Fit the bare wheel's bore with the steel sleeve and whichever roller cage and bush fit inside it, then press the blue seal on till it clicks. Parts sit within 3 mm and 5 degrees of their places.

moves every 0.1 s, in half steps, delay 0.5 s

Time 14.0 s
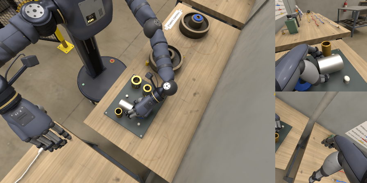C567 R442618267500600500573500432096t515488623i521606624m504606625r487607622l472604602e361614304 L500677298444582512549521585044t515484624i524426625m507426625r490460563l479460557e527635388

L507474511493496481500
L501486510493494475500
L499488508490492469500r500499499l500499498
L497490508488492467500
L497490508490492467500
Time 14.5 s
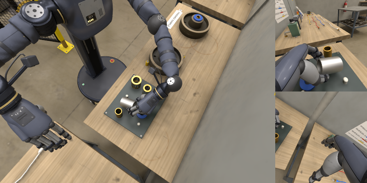C567 R442618267500600500573500432096t515488623i521606624m504606625r487607622l472604602e361614304 L504668299446583511549520585043t514485624i523426625m506428625r490460559l479460554e532631390

L497490508490492467500t504470493r499499499
L497490510489494465500
L497492510489494465500
L497492510488492467500
L497492510488492467500
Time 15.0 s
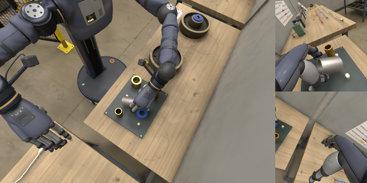C567 R442618267500600500573500432096t515488623i521606624m504606625r487607622l472604602e360614304 L504666301470595501548514587043t514485624i523426625m506428625r490458557l478459551e543623398

L497494510489492465500
L495494509489492465500
L495494509490492467500
L497496510490492467500
L497496510489492465500t501470493i499516496r500499500
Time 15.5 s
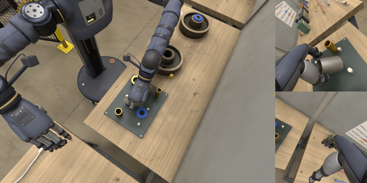C567 R442618267500600500573500432096t515488623i521606624m504606625r487607622l472604602e360614304 L505664304503599489545508589043t516485625i523426626m506428625r490458556l478458551e547608402

L497496510489492465500
L497496508489492465500
L497498508489492465500e479506479
L497498508489492465500e487528479
L497500508490492467500e489542477
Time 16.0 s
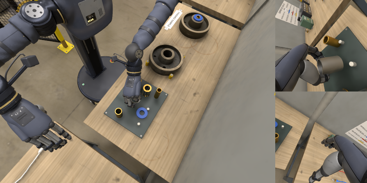C567 R442618267500600500573500432096t515488623i521606624m504606625r487607622l472604602e361614304 L506663306536591481540503591043t516485625i523426626m506428625r490458556l478458551e542594400

L499502506490492467500e489548477
L499504506490494469500e487544479
L499508508493494475500e488540483
L501518506496496484500e497548490
L501526504e504548498
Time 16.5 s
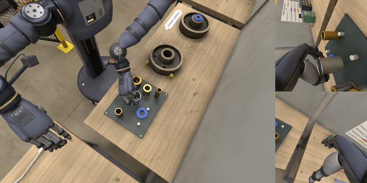C567 R442618267500600500573500432096t515488623i521606624m504606625r487607622l472604602e361614304 L506662308565572477534500594043t515485625i524426625m506428625r490457556l478458551e537594395

L500516502e504528501
Re498498500 L500504500
hold
hold
L498500502
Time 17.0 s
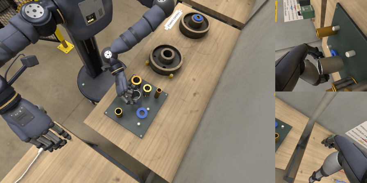C567 R442618267500600500573500432096t515488623i521606624m504606625r487607622l472604602e361614304 L506664309580555476529500596043t515485625i524426625m506428625r490457556l478458551e534607390

hold
L500500502501500506500e509512507
Re500500500 L502502502502500516500e522534517
L504504501505500524500
L506504501505500526500
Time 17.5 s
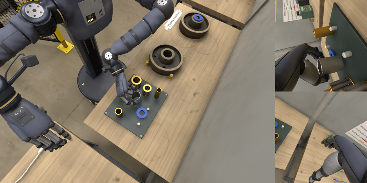C567 R442618267500600500573500432096t515488623i521606624m504606625r487607622l472604602e361614304 L506666309580554476529500596043t515485625i524426625m506428625r490457556l478458551e535610390

L504508501503500520500
L500510500
L500510500t501485497i499508498m500507498
L498506500t501500500i500501500m500501500
Lt500502500i500498500m500499500
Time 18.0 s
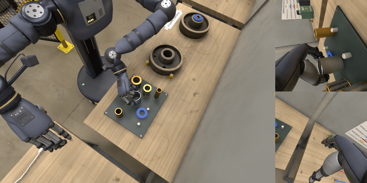C567 R442618267500600500573500432096t515488623i521606624m504606625r487607622l472604602e361614304 L507667309572565477529501596043t515485625i524426625m506428625r490457556l478458551e538614393

Lt500502500i500497500m500497500
L500494502t500503500i500496500m500496500
L500480500t500506500i500492500m500490500r500501502l500501501
L500462500t500506500i500491500m500489500r500500504l501502505
L500450500t500503500i499493500r500501504l500501504
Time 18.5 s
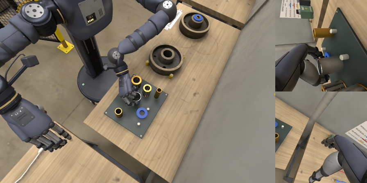C567 R442618267500600500573500432096t515488623i521606624m504606625r487607622l472604602e361614304 L507669309568570478529502596045t515487624i524426625m506427625r490457556l478458551e540617395

L502454500501496506500t500502500i499495500m500495500l501502504
L502470500502488514500r500503504l500501504
L502484500501482522500r500502504l501501504
L502490500499480526500r500501504l500499503
L504492499499478526500t500499500r500500502l501500502
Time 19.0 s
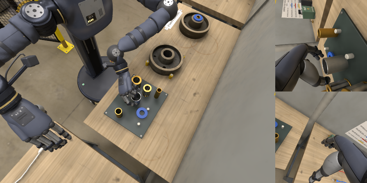C567 R442618267500600500573500432096t515488623i521606624m504606625r487607622l472604602e361614304 L507664309568570478529502596062t515493624i524416625m506416626r490457559l478460553e541615395

L504494499500478528500r500500502
L504494499500478528500
L504492499500478528500
L504494499500478528500
L506496499500478528500
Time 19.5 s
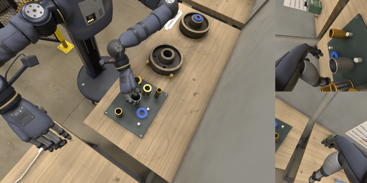C567 R442618267500600500573500432096t515488623i521606624m504606625r487607622l472604602e361614304 L507658310557581487514506599067t515494624i524413625m506413626r490460565l478461559e541613396

L506496499500478528500
L504496499500478528500
L504494499497478527500
L504494501499478526500e505506505
L504498501499480526500
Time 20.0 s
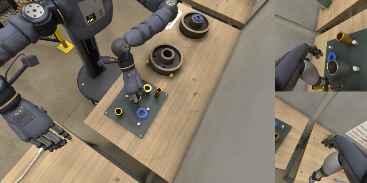C567 R442618267500600500573500432096t515488623i521606624m504606625r487607622l472604602e361614304 L507657310535594496491507599066t515494624i524413625m506413626r490460566l479461560e542617396

L504498499499484522500
L502498502500490514500
hold
L500500500
L500500500500500500500
